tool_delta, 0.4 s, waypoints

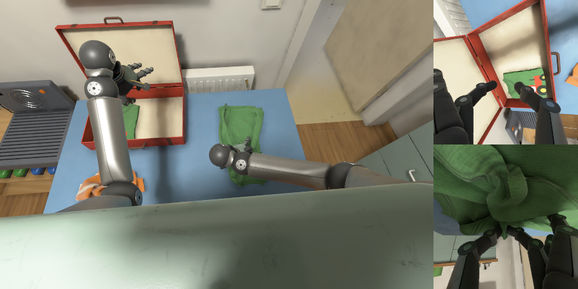R 154 760 311, 60 75 27, -41 0 91, 2, tips 0 -14 145, 23 78 145, 0 6 147, -23 83 144. L -298 554 477, -3 94 33, -35 30 -89, 30, tips 0 25 145, 23 -103 129, 0 -23 146, -23 -103 129. Base. Head -5 64. Camera 804, 0 90 44, 100 0 0

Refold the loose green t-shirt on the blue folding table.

R500498512500503500498t500516493i500500500m500478488r500505496 L500500500500500500501t500500500i500500500m500499500r500500500 B500500500
